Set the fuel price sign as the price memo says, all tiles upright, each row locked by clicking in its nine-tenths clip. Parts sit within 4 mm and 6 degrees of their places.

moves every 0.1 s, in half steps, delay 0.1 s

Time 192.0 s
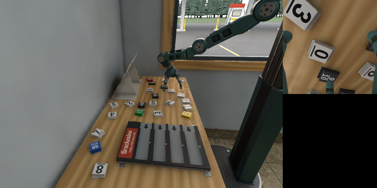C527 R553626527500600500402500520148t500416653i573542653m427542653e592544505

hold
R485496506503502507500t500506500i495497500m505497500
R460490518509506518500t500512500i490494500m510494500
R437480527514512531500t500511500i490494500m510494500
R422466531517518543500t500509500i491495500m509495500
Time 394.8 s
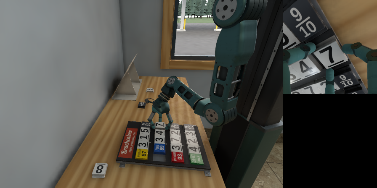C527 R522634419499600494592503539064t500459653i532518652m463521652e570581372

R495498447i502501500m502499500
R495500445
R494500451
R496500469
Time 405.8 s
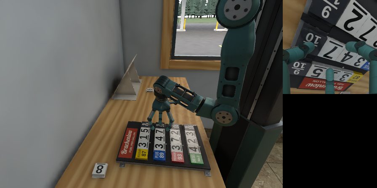C527 R521628409497597477488477403067t500459652i537521653m464521652e576580372

R500522498t500499500
R499526496t500497501
hold
R499520490t500493503
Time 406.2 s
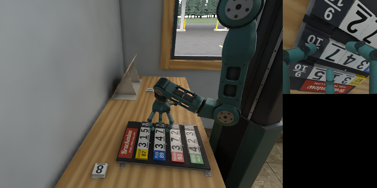C527 R521630410497598479488479403065t500463650i537521653m464521652e576580372

Rt500492503
Rt500491503
R501516492t500488503i502501500m498501500
R508498497492502499500t500481503i507504500m493504500
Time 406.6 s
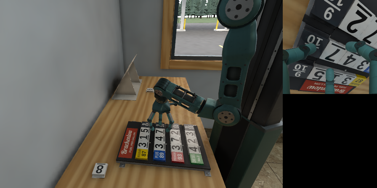C527 R521630410497598480488480403065t500462650i537521653m464521652e577580372

R522474503496506497500t500472502i511507500m488507500
R544448520507512495500t500472500i511506500m489506500
R565430531515516494500t500492499
R576428534519520494500t500505500
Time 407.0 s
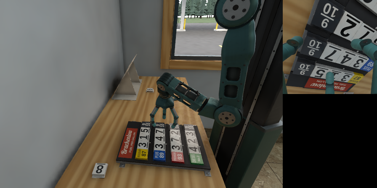C527 R530620414498599485480485403102t500433652i548528653m452528652e579580370

R576436534521522495500t500509500
R565458531519520496500t500506500
R549480525515514496500t500503500
R526492514508508497500
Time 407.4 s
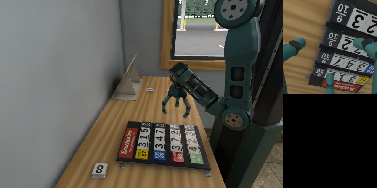C527 R544610421499600499466499406098t500442653i549529653m451528652e582578364

hold
hold
hold
hold
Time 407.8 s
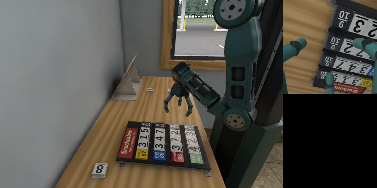C527 R545609421500600500464500407098t500442653i549529653m451528652e583578363

hold
hold
hold
hold
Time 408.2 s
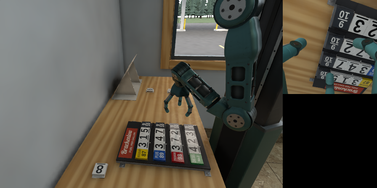C527 R545609421500600500464500407098t500442653i549529653m451528652e583578363

hold
hold
hold
hold
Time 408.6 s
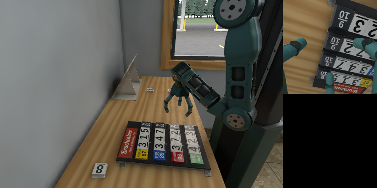C527 R545610421500600500465500407098t500442653i549529653m451528652e583578363

done
